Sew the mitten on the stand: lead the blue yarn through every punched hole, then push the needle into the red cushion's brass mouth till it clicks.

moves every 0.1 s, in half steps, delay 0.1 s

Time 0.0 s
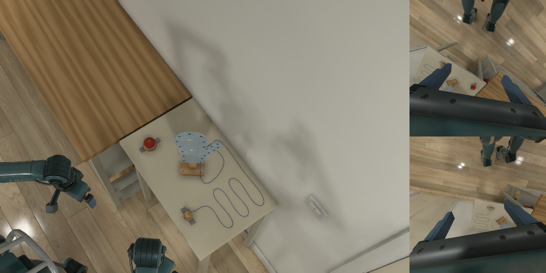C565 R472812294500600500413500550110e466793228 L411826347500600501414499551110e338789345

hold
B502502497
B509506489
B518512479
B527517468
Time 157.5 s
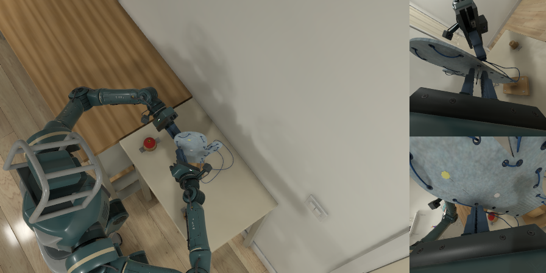C565 R485883411474529592571570497002e502852287 L487883419561529426458591502015e384894469

hold
hold
hold
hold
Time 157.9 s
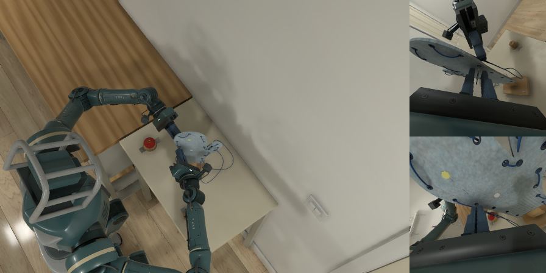C565 R485883411474529592571570497002e502852287 L487883419561529426458591502015e384894469

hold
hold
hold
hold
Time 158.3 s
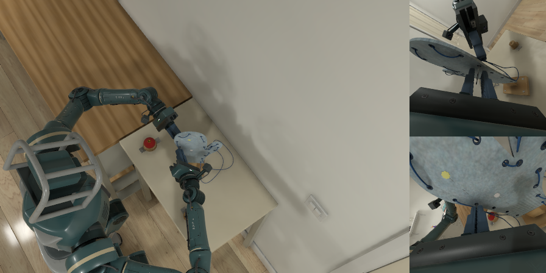C565 R485883411474529592571570497002e502852287 L487883419561529426458591502015e384894469

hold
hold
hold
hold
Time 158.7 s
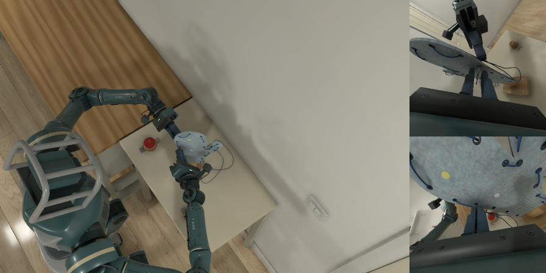C565 R485883411474529592571570497002e502852287 L487883419561529426458591502015e384894469

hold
L500500500500500500485
hold
hold
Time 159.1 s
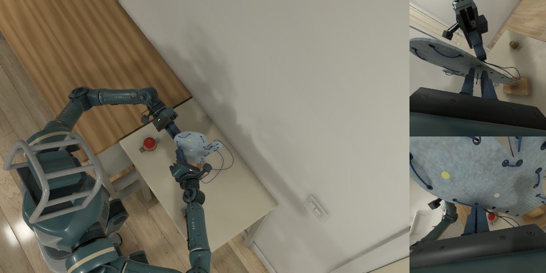C565 R485883411474529592571570497002e502852287 L487883419561529426458591502009e384894469

hold
R500500500500500500513
hold
hold
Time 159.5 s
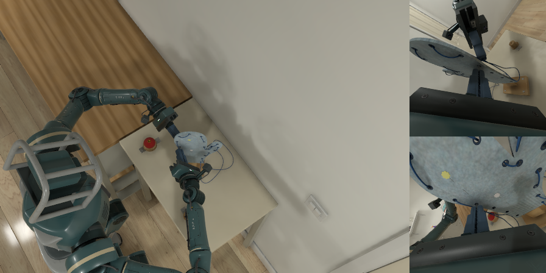C565 R485883411474529592571570497003e502852287 L487883419561529426458591502001e384894469

hold
L501500503
R499500494 L501500510
R500500488 L501500520
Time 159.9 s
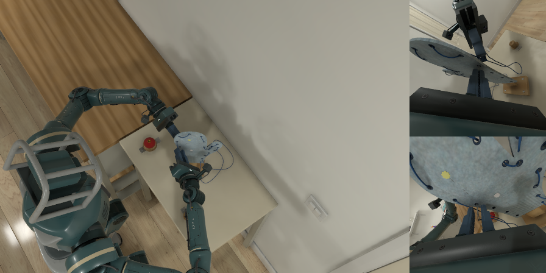C565 R485883411474529592571570497015e502852286 L487883419561529426458591502001e384894469

R499502483 L501500524
R500504478 L501500527
R500512474 L501500527
R501518472 L501500527
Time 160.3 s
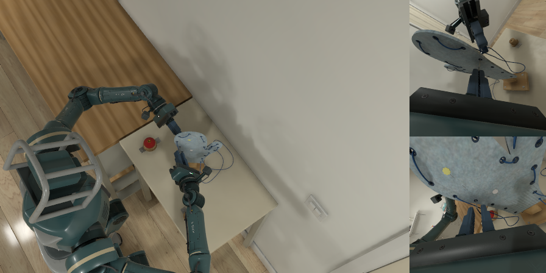C565 R485884407475529592571570497015e501853282 L487883424561529426458591502001e384894470

R503524478 L501498524
R503528485 L501500527
R504532493 L502500530
R507534497 L503496540501498498500
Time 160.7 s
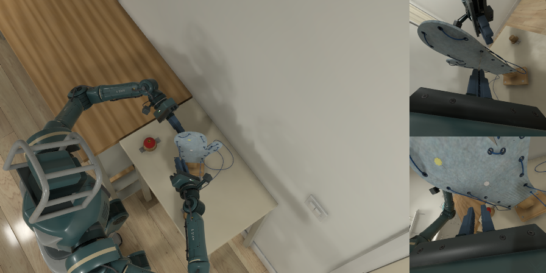C565 R486888403475529592571570497015e500857279 L487883429561529426458591502001e384893470

R504528501 L503480564507496497500
R503518502 L501462589512492493500
R502510501 L496448598517488489500
L491442594519486489500
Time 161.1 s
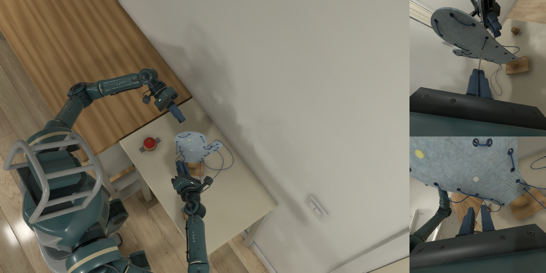C565 R487894403475529592571570497015e500862279 L488878445565531430461592505001e383888473

R500500500 L486436594520484487500
L481436591520484487500
L476432587520484487500
L471430584520482487500
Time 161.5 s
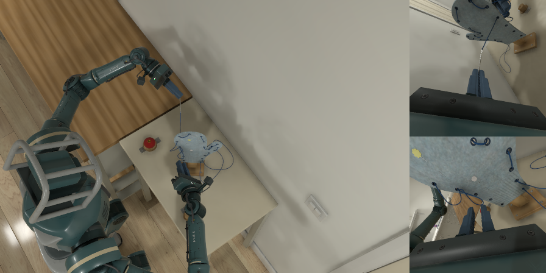C565 R487894403475530592571570497015e500862279 L485865464575534443469594515001e380880476

L466428581522482485500
L464430577520482487500
L462434569519484489500
L464440558517486489500
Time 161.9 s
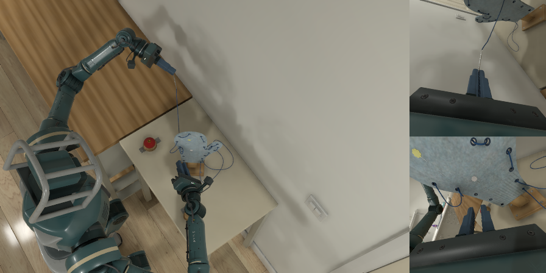C565 R487894403475529592571570497015e500862279 L478850481584534458475593526001e374873478

L470454545513488492500
L481470526508492496500
L501488496502500497500
L520504463497510498500
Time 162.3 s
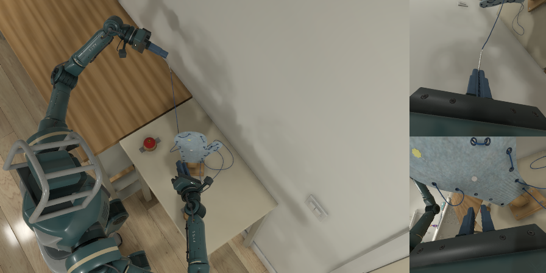C565 R487894403475530592571570497015e500862279 L472842488588533467478592532001e372870479

L537518433494518498500
L541522415492522497500
L541524405489524498500
L537526403488524500500
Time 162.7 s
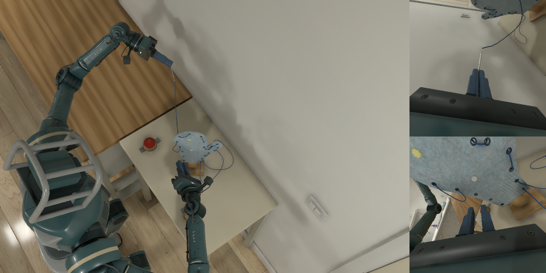C565 R487894403475530592571570497015e500862279 L479845474584530454483594530001e378875478

L534534405486522503500
L529544409484522506500
L525558421481520511500
L522572433480516516500
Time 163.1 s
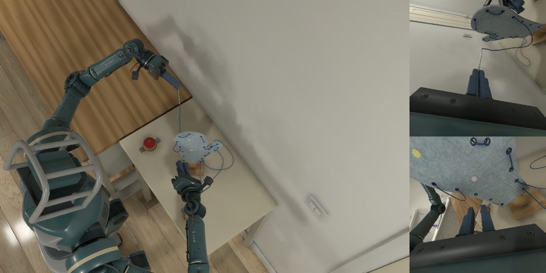C565 R487894403475530592571570497015e500862279 L486853454574526438485596522001e385882475

R501500506 L520584448480510520500e509532487
R500500512 L516594458480508523500e503530488
R501500517 L510596466483506522500
R500500522 L505596467486504522500
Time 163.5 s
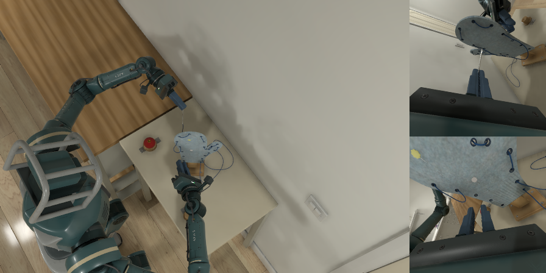C565 R487894404474529592571570497015e501862280 L490868445566526430474596511001e387887473

R501500524 L502586468490502519500
R501500524 L501574469493502514500
R502500518 L499560473493500510500
R502500511 L496548476496500507500
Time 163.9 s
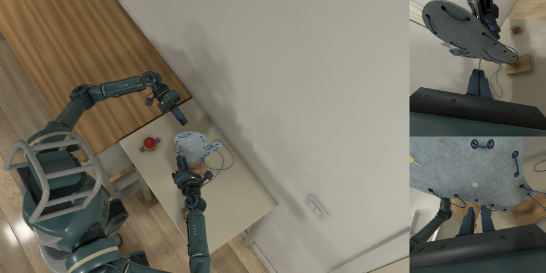C565 R487894409474529592571570497015e502862285 L490886438561529426461592504001e386893470

R499500504 L497534479
R499500502 L497522483
L498510492
L499504497
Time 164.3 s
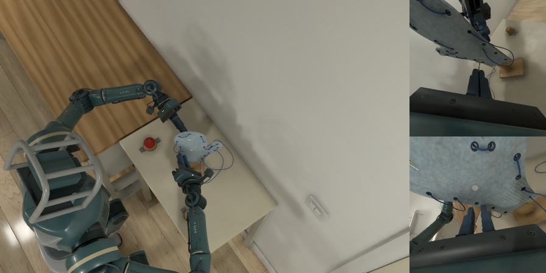C565 R487894410475529592571570497015e502862286 L490894433560529426459591502001e384897468

hold
hold
hold
hold
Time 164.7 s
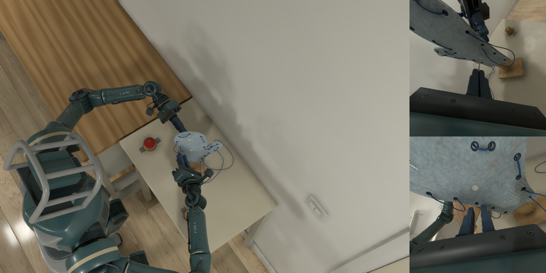C565 R487894410475529592571570497015e502862286 L490895433560529426459591502001e384897468

hold
hold
hold
hold
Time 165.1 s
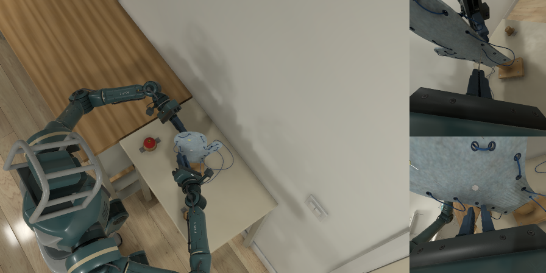C565 R487894410475529592571570497015e502862286 L490895433560529426459591502001e384897468

L501500496
L500500488499500502500
R501500503 L499502483
L499502480
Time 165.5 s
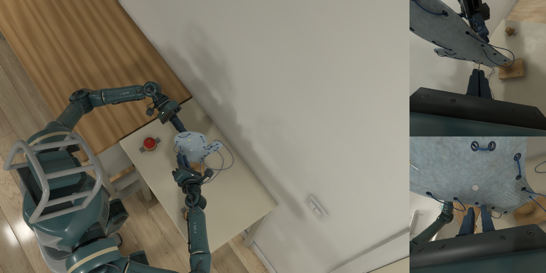C565 R487894410475529592571570497015e502862287 L490895431560529426458591502001e384897468

L499502473
L499500466
L497500460
L497500460
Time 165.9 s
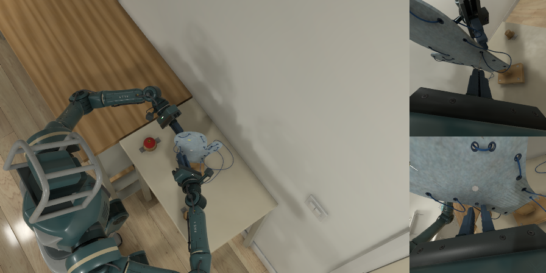C565 R487894410474529592571570497015e502862287 L489895425560529426458591502001e384898467

L499500466
L499500476
L499500487
hold
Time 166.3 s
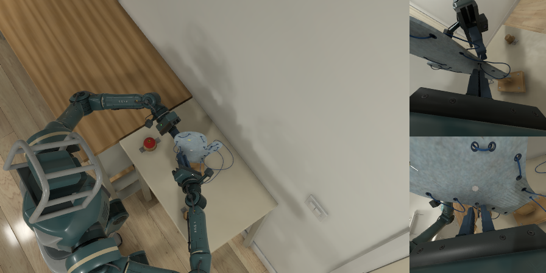C565 R487894410474529592571570497015e502862287 L489895419560529426458591502001e384899467

hold
hold
hold
hold
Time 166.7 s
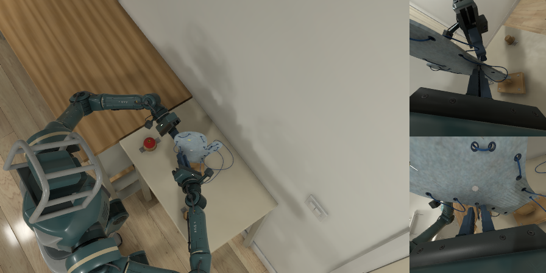C565 R487894410475529592571570497015e502862287 L489895419560529426458591502001e384899467

hold
hold
hold
hold
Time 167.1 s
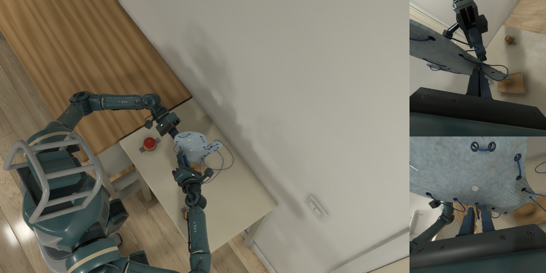C565 R487894410475529592571570497015e502862287 L489895419560529426458591502001e384899467

hold
hold
hold
hold
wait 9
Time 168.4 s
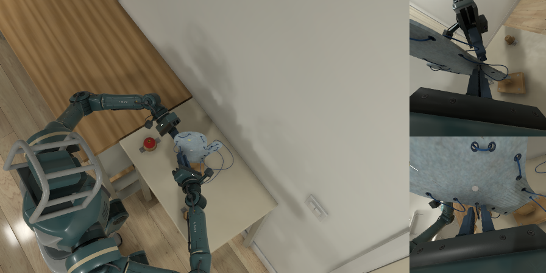C565 R487894410475529592571570497015e502862287 L489895419560529426458591502001e384899467

hold
hold
hold
hold
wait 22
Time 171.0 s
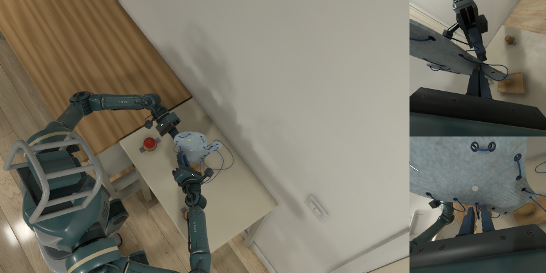C565 R487894410475529592571570497015e502862287 L489895419560529426458591502001e384899467

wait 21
R502502501
R502502501500500500485
hold
hold
hold
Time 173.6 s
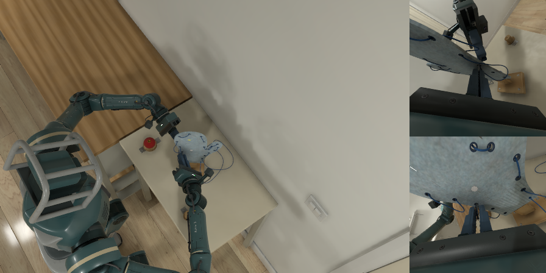C565 R487895411475529592571570497003e502862287 L489895419560529426458591502001e384899467

hold
hold
L499500497500500500514
hold
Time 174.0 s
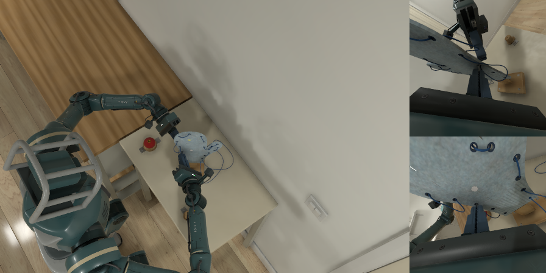C565 R487894411475529592571570497002e502862287 L489895419560529426458591501006e384899467

L500500500
hold
R499500497
R499500487 L499500504
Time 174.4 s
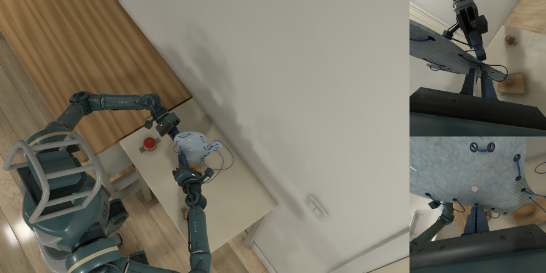C565 R487895410475529592571570497002e502862287 L489895419560529426458591501015e384899467

R498500475 L501500510
R499502458 L501502517
R498502448 L503504521
R497500446 L502512525
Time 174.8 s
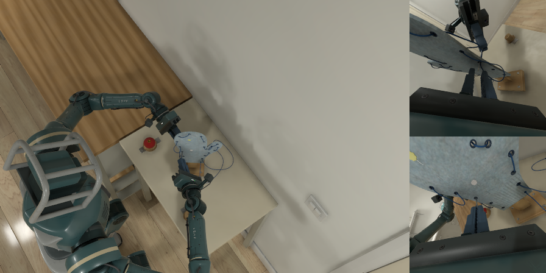C565 R487895404475529592571570497002e501862282 L489895422560529426458591501015e384899467

R500494450 L502518525
R514468449502498494500e481478445 L503524521
R531434449506498487500 L505530515
R544410466508496481500 L504532508
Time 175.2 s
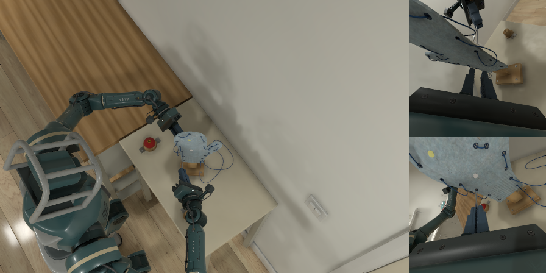C565 R490888392476529593574567499002e496859268 L490900426560529426458591501015e383900466

R548402486509496479500 L503534502501498498500
R545404501508496481500 L503528499
R537414502508496484500 L501520498
R525432502507498486500 L501510498
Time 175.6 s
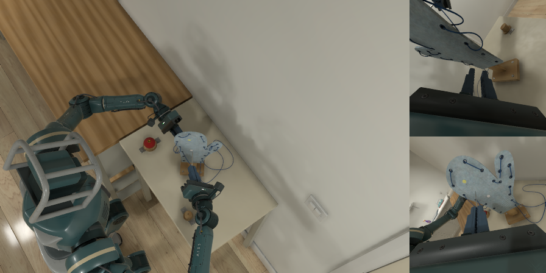C565 R499868390476527593582556504002e495853266 L490906427561529426459591501015e383902464

R514452500505498489500
R496484495502496497500
R476518489499494504500 L500500500
R461550486496494509500
